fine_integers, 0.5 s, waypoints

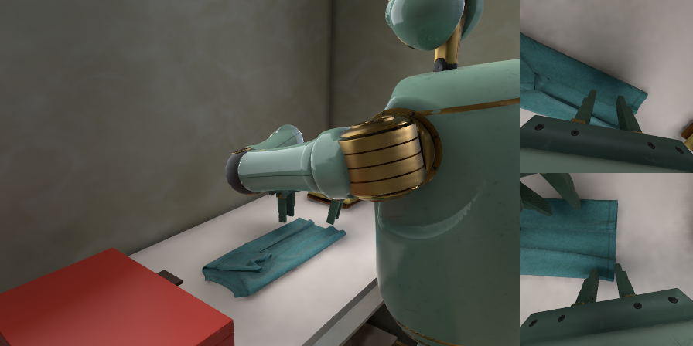R 394 -136 838, 21 6 -98, 25 -97 0, 29. L 499 -64 839, -1 1 -100, 21 -98 -1, 36. Base. Camera -160 752 1312, 65 -70 -32, -74 -67 -3
39382,-13586,83802,-30703,-3827,-3396,2889,49939,-6351,83928,-31173,-3256,168,3649,0,0,0

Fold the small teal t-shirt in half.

38904,-12601,82393,-31006,-2,-4459,3189,50130,-12955,82214,-31480,46,65,3356,-1,0,0
